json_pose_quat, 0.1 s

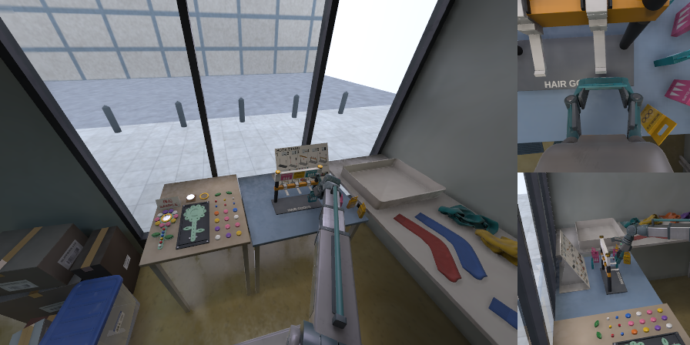R 719 -353 63, 46 -1 -89, -3 -100 0, 51. Base. Camera 40 151 823, 78 -17 -60, -22 -98 0
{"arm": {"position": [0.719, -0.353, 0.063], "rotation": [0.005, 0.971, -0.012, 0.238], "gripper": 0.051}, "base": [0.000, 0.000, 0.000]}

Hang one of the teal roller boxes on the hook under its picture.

{"arm": {"position": [0.721, -0.351, 0.060], "rotation": [0.003, 0.970, -0.009, 0.241], "gripper": 0.050}}
